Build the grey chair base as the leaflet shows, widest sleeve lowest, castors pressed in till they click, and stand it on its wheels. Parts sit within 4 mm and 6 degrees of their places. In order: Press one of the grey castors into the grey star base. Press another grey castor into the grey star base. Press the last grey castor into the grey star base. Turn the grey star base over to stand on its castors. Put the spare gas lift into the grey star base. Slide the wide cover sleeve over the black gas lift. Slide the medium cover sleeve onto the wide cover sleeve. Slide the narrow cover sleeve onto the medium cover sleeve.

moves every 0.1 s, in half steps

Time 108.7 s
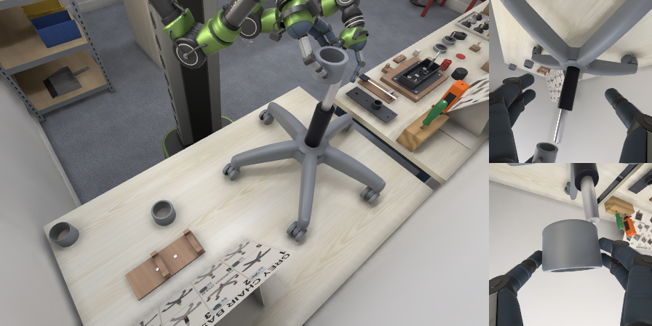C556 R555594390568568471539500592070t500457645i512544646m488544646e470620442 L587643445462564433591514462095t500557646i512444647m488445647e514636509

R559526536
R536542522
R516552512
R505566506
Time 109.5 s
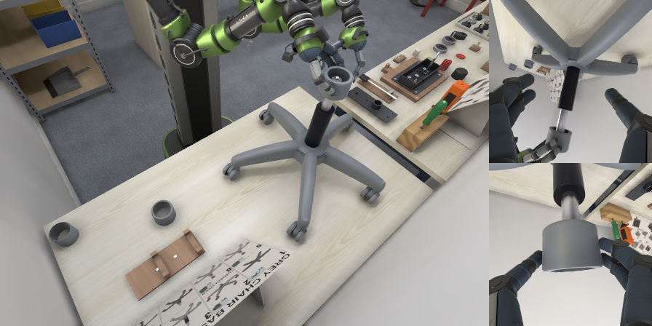C556 R564613395568567472538500592070t500457645i512544646m488544646e464624447 L587643445462564433591514462095t500557646i512444647m488445647e514636509

R496576501
R496556501
R496536501
hold
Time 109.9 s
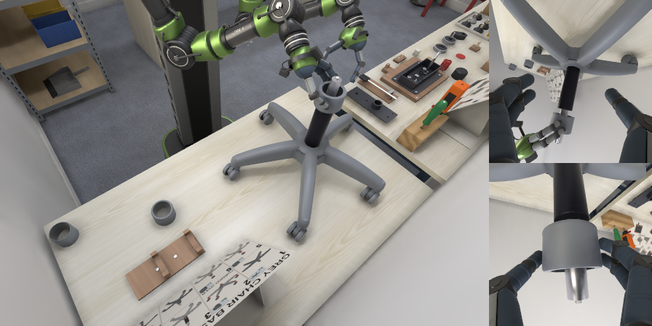C556 R564624395568567472538500592070t500457645i512544646m488544646e459627449 L587643445462564433591514462095t500557646i512444647m488445647e514636509

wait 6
R496498501
hold
hold
hold
R497500503
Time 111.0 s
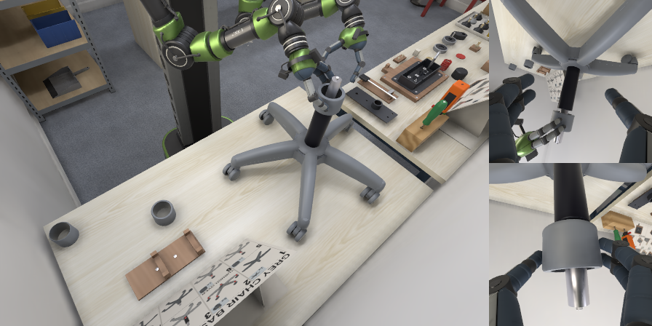C556 R564625395568567472538500592070t500457645i512544646m488544646e459627449 L587643445462564433591514462095t500557646i512444647m488445647e514636509

R498502504501500501500
R500506506503500503500
R500508506
R500510506
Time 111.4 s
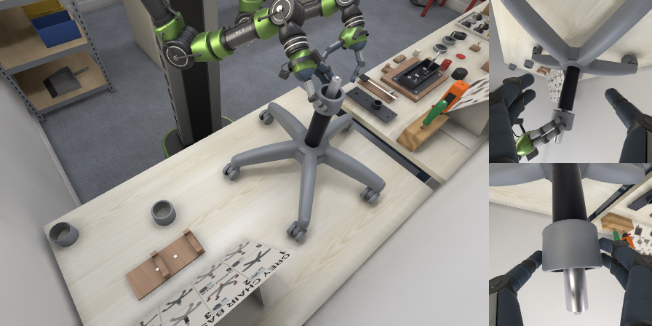C556 R564626395568568473538499592070t500457645i512544646m488544646e459627449 L587643445462564433591514462095t500557646i512444647m488445647e514636509

R498514504501500501500
R497518503
R499526501
R497534500
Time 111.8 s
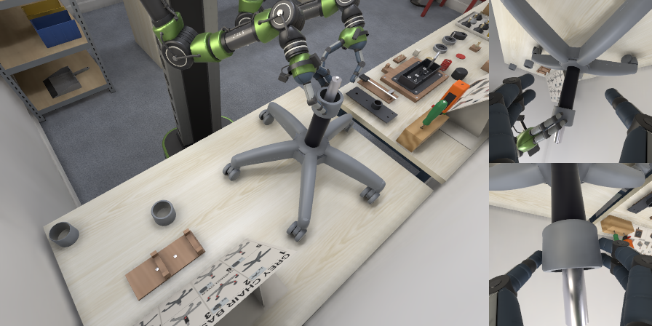C556 R564630396567569473538499592070t500457645i512544646m488544646e459627449 L587643445462564433591514462095t500557646i512444647m488445647e514636509

R497548500
R496562501
R496572501
R497576503
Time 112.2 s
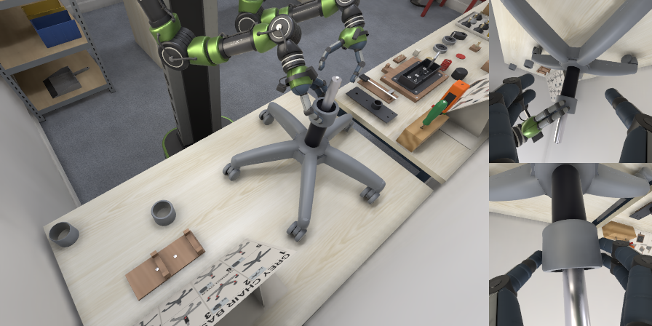C556 R564640396567569473538499592070t500457645i512544646m488544646e455629450 L587643445462564433591514462095t500557646i512444647m488445647e514636509

R497578503
R497578503
R496578501
R497576500
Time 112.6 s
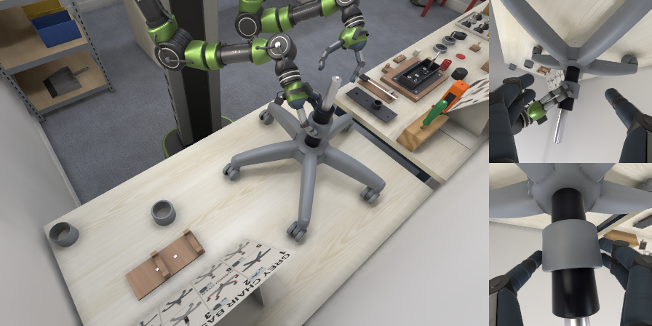C556 R564653396567569473538499592070t500457645i512544646m488544646e452630451 L587643445462564433591514462095t500557646i512444647m488445647e514636509

R497574500
R496570501
R496556501
R496542501
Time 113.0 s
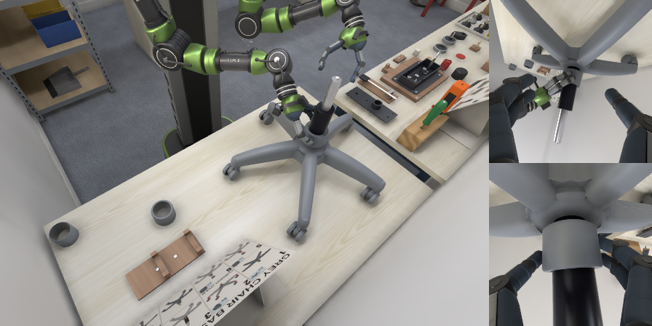C556 R564664396567569473538499592070t500457645i512544646m488544646e451631451 L587643445462564433591514462095t500557646i512444647m488445647e514636509

R499528501
R499518501
R499510501
hold
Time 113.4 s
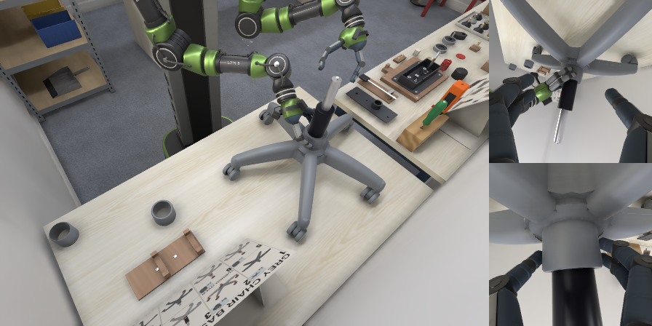C556 R564667396567569473538499592070t500457645i512544646m488544646e450631451 L587643445462564433591514462095t500557646i512444647m488445647e514636509

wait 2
R496500501t500513499i500488499m500489499
Rt500500501i500500501m500500501
Rt500499500i500501500m500501500
R491498502t500498500i500503500m500503500
R478492509t500497500i500503500m500503500
R460484515t500492500i500507500m500508500
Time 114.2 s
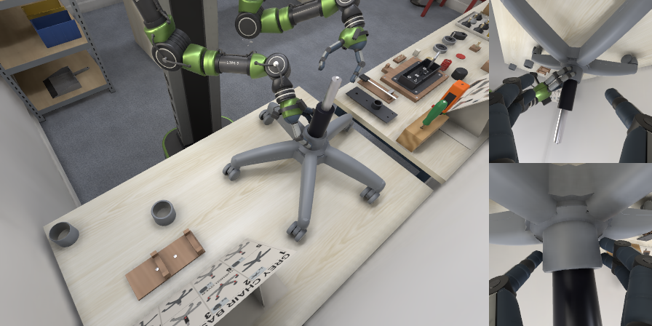C556 R563666396567569473538499592076t500454645i512547647m488547647e449631452 L587643445462564433591514462095t500557646i512444647m488445647e514636509

R432476520500502500500t500486500i500512500m500513500
R407472519499506499500m500509500
R381476505499514499500
R362484484499522499500t500498500
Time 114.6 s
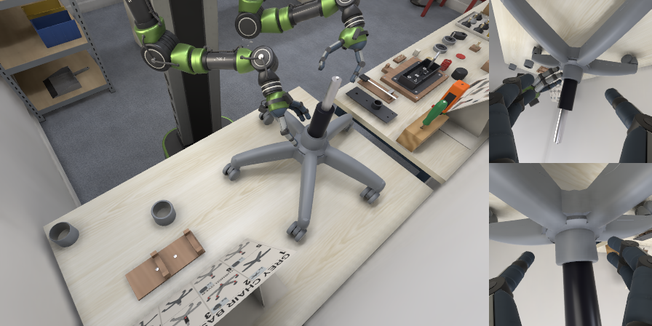C556 R550663399567569471541499591100t500441645i512558647m488558647e438634455 L587643445462564433591514462095t500557646i512444647m488445647e514636509

R349494463499530499500
R341504449499536499500
R338510442497538500500
R336516440499540501500
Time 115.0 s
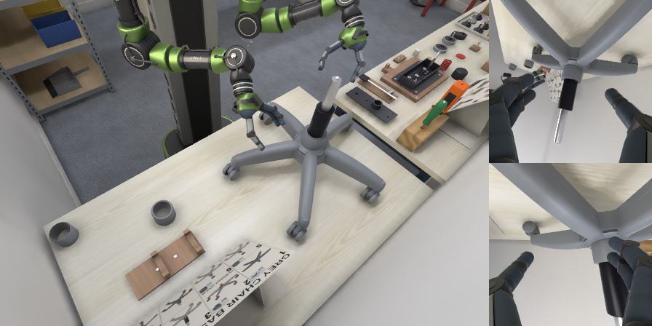C556 R526663391561568459556499583101t500440645i512558647m488558647e422636459 L587643445462564433591514462095t500557646i512444647m488445647e514636509

R335520439499540501500
R335524439497540500500
R338530439499540499500
R339534440497540500500
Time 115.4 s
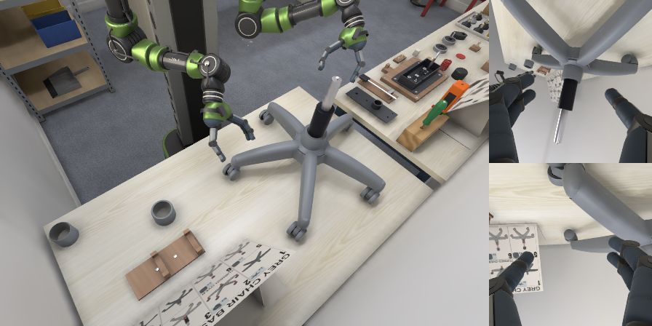C556 R499666381551568447573500569101t500440645i512558647m488558647e409635466 L587643445462564433591514462095t500557646i512444647m488445647e514636509

R339540440499540501500
R342544440499538501500
R342548440500538500500
R343552442499538499500
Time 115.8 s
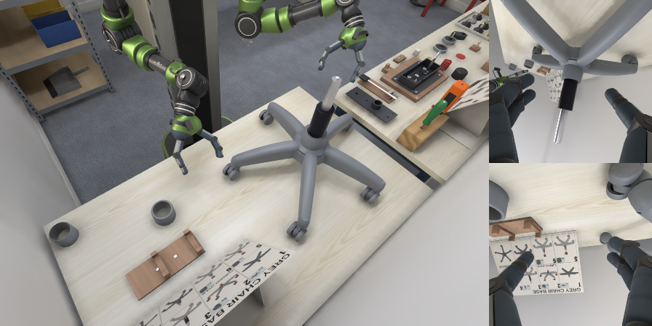C556 R476672372540567438584500554101t500440645i512558647m488558647e405634475 L587643445462564433591514462095t500557646i512444647m488445647e514636509

R346556442497538500500
R352560442497536500500
R372564451499530501500
R397564460499524501500
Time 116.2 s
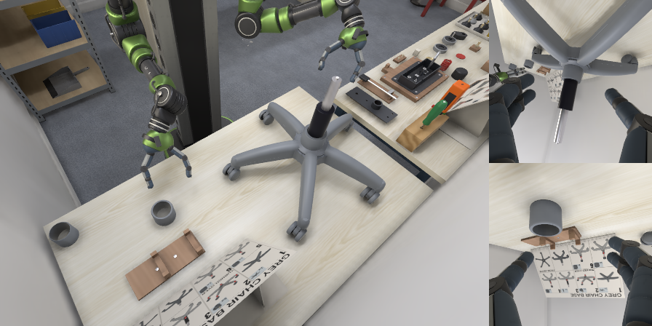C556 R449683361526567430594499534101t500440645i512558647m488558647e409633480 L587643445462564433591514462095t500557646i512444647m488445647e514636509

R433554477500516500500
R464542487
R485526495
hold
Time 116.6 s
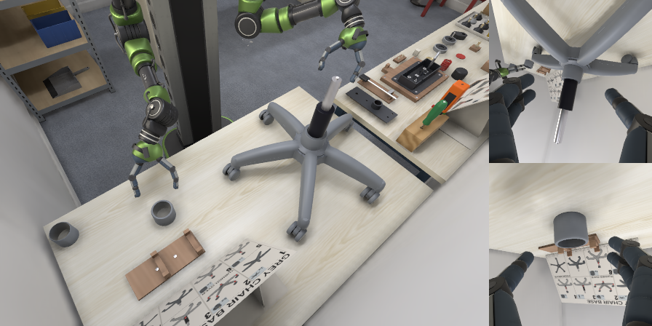C556 R441690358521567429596499528101t500440645i512558647m488558647e412634480 L587643445462564433591514462095t500557646i512444647m488445647e514636509

hold
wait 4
R501500501
hold
hold
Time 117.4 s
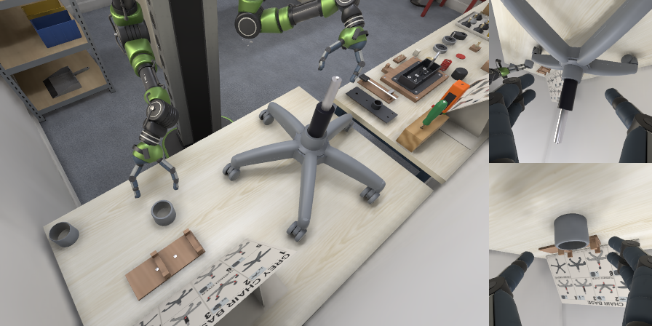C556 R440691358521567429596500527101t500440645i512558647m488558647e412634479 L587643445462564433591514462095t500557646i512444647m488445647e514636509

hold
R502506493t500505500i500496500m500497500
R504516483i500495500m500496500
R509532465t500505500
